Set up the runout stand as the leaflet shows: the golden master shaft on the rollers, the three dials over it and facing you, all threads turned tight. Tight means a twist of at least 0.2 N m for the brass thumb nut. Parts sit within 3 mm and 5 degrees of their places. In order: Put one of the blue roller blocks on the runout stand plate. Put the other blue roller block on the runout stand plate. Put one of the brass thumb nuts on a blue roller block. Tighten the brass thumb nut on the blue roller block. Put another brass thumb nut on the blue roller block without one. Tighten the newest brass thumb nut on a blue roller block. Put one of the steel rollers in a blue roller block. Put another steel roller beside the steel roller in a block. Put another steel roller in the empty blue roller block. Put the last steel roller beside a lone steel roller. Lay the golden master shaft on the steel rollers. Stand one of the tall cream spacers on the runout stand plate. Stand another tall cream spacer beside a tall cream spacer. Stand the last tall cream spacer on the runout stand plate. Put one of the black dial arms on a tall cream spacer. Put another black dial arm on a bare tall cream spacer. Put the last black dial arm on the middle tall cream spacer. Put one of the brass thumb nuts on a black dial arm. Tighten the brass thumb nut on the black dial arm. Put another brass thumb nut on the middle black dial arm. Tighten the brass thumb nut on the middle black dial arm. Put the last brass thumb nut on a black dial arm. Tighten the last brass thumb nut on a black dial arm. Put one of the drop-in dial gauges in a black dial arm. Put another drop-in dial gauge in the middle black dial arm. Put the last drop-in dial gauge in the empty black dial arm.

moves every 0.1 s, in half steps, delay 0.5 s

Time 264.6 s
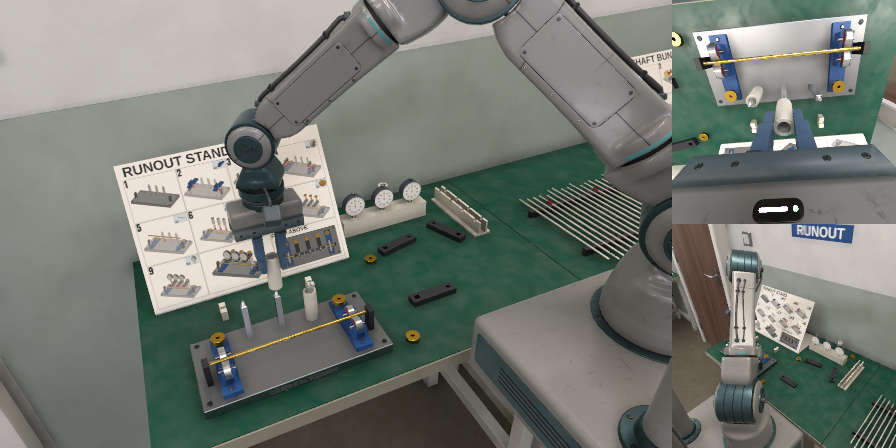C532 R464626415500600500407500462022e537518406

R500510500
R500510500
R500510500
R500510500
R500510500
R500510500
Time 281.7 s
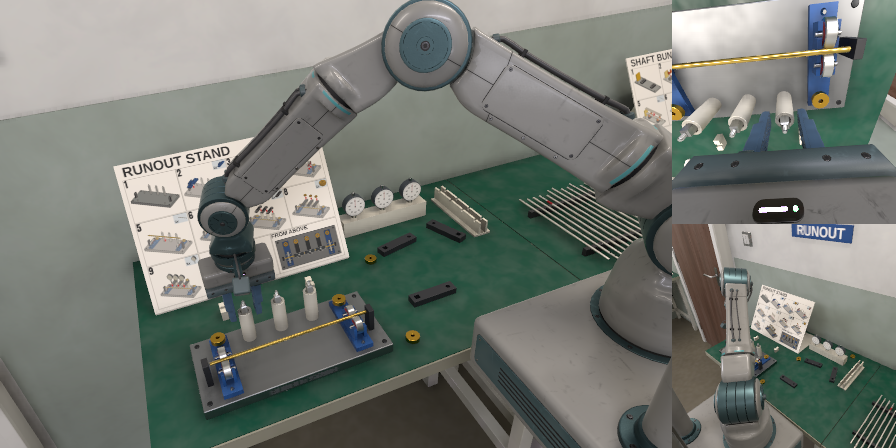C532 R450644410496599511408500462034e524531401

R604500530497442497500
R607508530499442496500
R607514530498442494500
R607518530498440494500
R607522530498440494500
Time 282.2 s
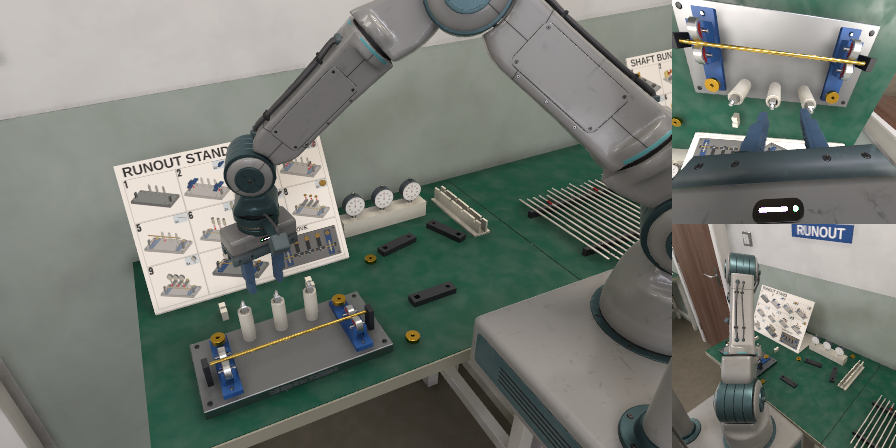C532 R465632415495600508423501436040e539517408

R607528530499442496500
R606534532500444494500e554500543
R603538531500444494500e549504542
R599544530500446494500e539508538
R592548528500450494500
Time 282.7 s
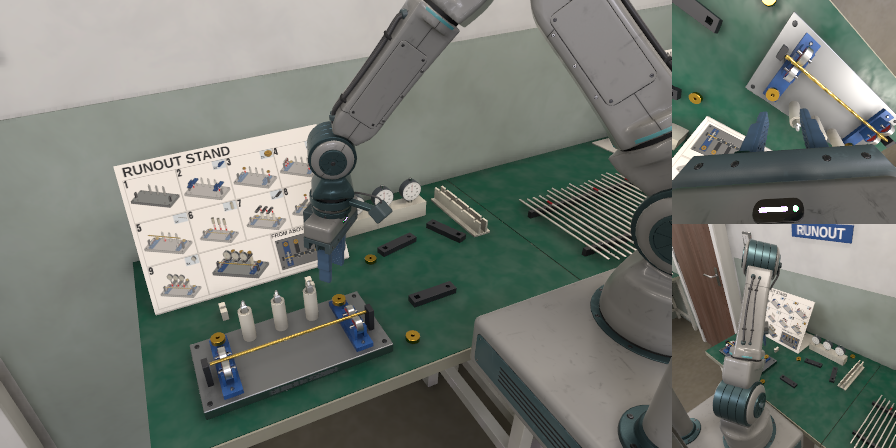C532 R494635423495600502468501405040e557510419

R574548523502460496500
R553544517500470497500
R531534507500482497500
R514522504
R504510502
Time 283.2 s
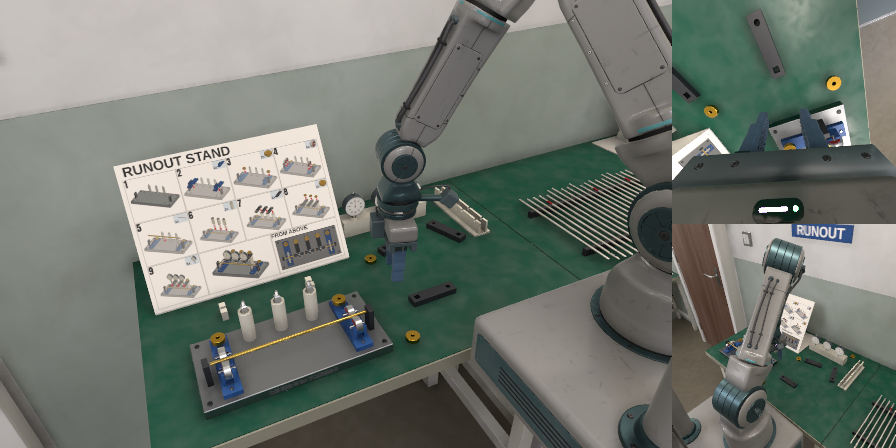C532 R522645430498600500519501402040e569511429

hold
R501500501500500500500
hold
R500502500
R499510501
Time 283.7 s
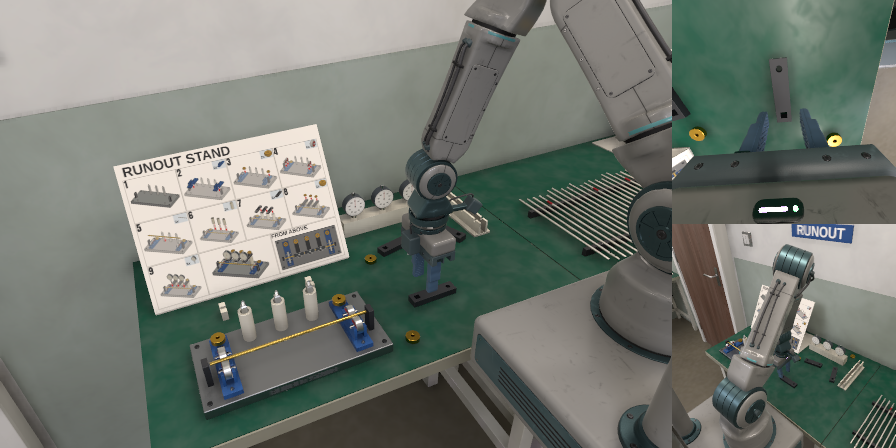C532 R532654433500600500538500408040e567514433

R499522501
R499536501500498500500
R500546500
R501538501
R499522501
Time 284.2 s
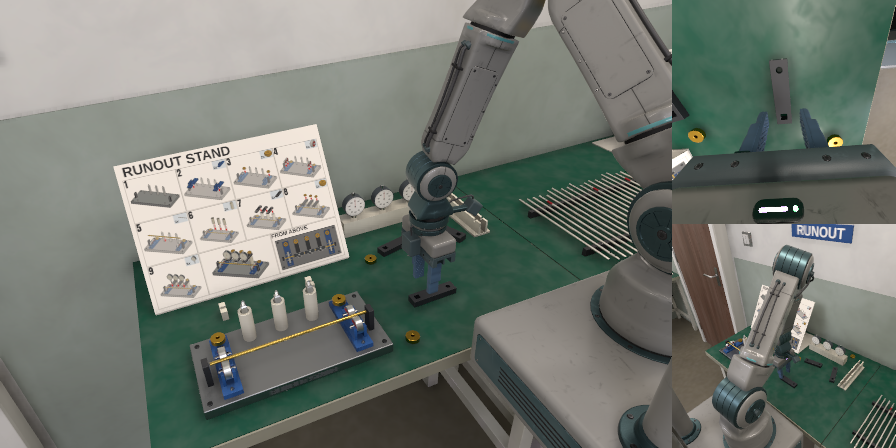C532 R532655433500600500538500408040e567515433

R499508501
R500502500
hold
R503500500501500501460
hold
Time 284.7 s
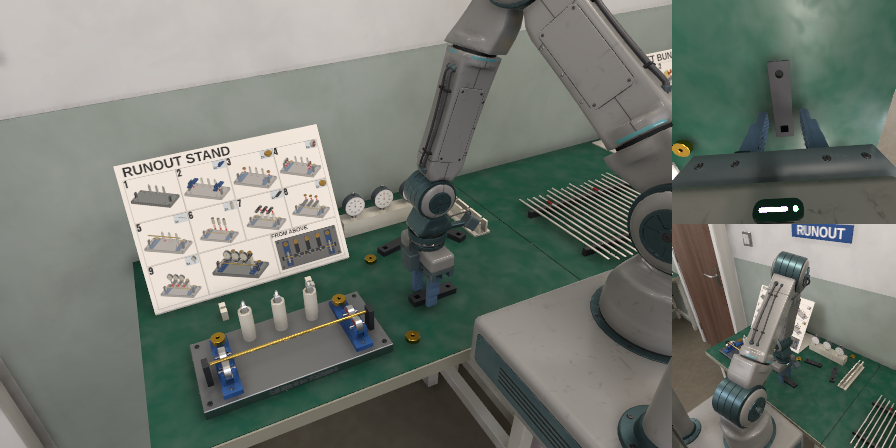C532 R532663434500600500539500408040e559520434

R499500499500500500500
hold
hold
hold
R500494500
